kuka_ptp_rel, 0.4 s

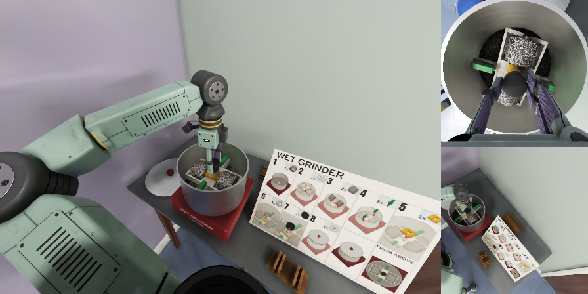R joints -69 110 66 117 61 100 -131, 601 29 230, 0 0 -100, 97 -24 0, 44. Torso joints 620. Base. Camera 242 0 581, 78 1 -62, 1 -100 0

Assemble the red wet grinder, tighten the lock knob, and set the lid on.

PTP_REL {A1 1.32, A2 -2.71, A3 -1.46, A4 0.03, A5 1.90, A6 2.37, A7 49.24}
GRIP(34.5)
